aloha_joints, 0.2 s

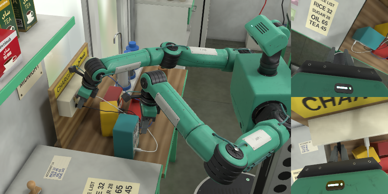R joints 104 -10 -99 27 -93 82 -130, 844 22 246, 39 -10 -91, -23 -97 0, 11. L joints 114 46 -91 104 -79 98 -116, 574 228 293, 17 2 -99, 9 -100 0, 30. Torso joints 538. Base. Camera 586 1211 1148, -2 -81 -59, -100 2 1
[1.995, 0.807, -1.584, 1.815, -1.370, 1.707, -2.033, 0.27, 1.811, -0.174, -1.722, 0.463, -1.617, 1.424, -2.267, 0.10, 0.538, 0.000, 0.000, 0.000]

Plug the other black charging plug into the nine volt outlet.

[1.995, 0.807, -1.584, 1.815, -1.370, 1.708, -2.033, 0.27, 1.811, -0.176, -1.723, 0.460, -1.616, 1.426, -2.268, 0.27, 0.538, 0.000, 0.000, 0.000]
